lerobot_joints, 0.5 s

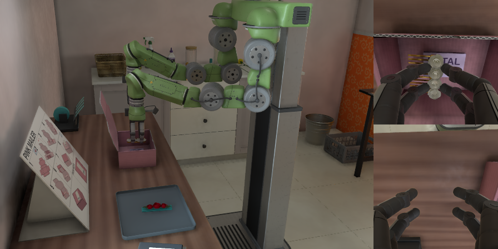R joints 4 -16 93 40 67 -156 -27, 503 -230 951, 3 0 -100, 0 100 0, 55, tips 18 -36 146, 18 35 147, -18 36 146, -18 -35 147. L joints -23 -2 77 31 46 -131 -22, 522 13 873, 3 1 -100, 5 100 1, 15, tips 18 15 146, 18 -16 146, -18 -18 146, -18 15 146. Torso joints 670. Base. Camera 678 1402 1475, -24 -90 -36, -97 25 2
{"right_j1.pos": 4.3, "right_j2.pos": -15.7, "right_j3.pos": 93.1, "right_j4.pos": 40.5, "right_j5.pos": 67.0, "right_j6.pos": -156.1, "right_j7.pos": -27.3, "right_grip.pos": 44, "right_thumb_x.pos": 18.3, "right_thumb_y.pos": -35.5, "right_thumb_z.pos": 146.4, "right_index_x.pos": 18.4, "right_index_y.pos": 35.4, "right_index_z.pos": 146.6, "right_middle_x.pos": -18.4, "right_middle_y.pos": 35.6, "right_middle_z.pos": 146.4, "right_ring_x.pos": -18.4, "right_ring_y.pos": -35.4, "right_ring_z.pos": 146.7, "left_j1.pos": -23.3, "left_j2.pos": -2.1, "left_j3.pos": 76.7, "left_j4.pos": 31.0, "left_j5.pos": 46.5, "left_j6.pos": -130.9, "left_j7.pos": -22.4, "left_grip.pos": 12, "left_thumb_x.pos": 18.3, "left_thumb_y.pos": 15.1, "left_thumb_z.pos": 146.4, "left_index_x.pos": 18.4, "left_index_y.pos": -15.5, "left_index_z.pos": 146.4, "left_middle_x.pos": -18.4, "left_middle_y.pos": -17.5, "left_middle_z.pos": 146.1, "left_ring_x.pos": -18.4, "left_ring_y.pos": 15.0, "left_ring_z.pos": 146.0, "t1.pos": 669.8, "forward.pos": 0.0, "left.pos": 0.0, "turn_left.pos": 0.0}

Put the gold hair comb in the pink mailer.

{"right_j1.pos": 4.3, "right_j2.pos": -15.7, "right_j3.pos": 93.1, "right_j4.pos": 40.5, "right_j5.pos": 67.0, "right_j6.pos": -156.1, "right_j7.pos": -27.3, "right_grip.pos": 44, "right_thumb_x.pos": 18.3, "right_thumb_y.pos": -35.7, "right_thumb_z.pos": 146.4, "right_index_x.pos": 18.4, "right_index_y.pos": 35.8, "right_index_z.pos": 146.6, "right_middle_x.pos": -18.4, "right_middle_y.pos": 35.9, "right_middle_z.pos": 146.4, "right_ring_x.pos": -18.4, "right_ring_y.pos": -35.7, "right_ring_z.pos": 146.7, "left_j1.pos": -23.1, "left_j2.pos": -2.8, "left_j3.pos": 71.3, "left_j4.pos": 33.5, "left_j5.pos": 42.5, "left_j6.pos": -124.2, "left_j7.pos": -26.7, "left_grip.pos": 0, "left_thumb_x.pos": 18.3, "left_thumb_y.pos": 10.9, "left_thumb_z.pos": 144.6, "left_index_x.pos": 18.4, "left_index_y.pos": -9.3, "left_index_z.pos": 144.0, "left_middle_x.pos": -18.4, "left_middle_y.pos": -11.5, "left_middle_z.pos": 144.1, "left_ring_x.pos": -18.4, "left_ring_y.pos": 11.0, "left_ring_z.pos": 145.0, "t1.pos": 669.8, "forward.pos": 0.1, "left.pos": 0.0, "turn_left.pos": 0.0}
